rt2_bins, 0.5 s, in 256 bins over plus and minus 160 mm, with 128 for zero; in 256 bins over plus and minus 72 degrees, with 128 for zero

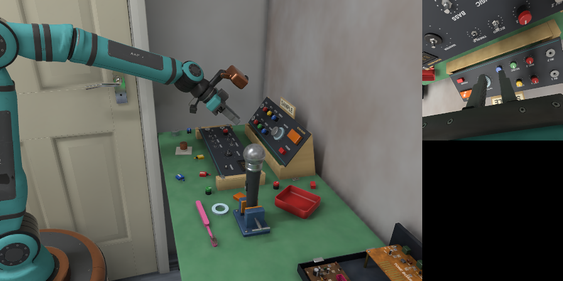R 741 343 133, 73 3 -68, -4 100 0, 23. Camera 730 -729 571, -7 90 -44, 100 7 -1

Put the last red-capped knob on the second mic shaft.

0 173 46 124 128 129 147 202
